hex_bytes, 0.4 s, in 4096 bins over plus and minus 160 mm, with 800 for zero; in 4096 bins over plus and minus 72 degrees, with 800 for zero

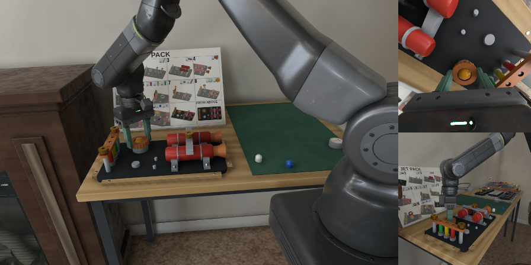R -206 383 716, 0 100 0, -71 0 -70, 57. Camera 1229, -2 45 89, 100 4 0

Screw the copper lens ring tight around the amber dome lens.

800800800800804A9892F
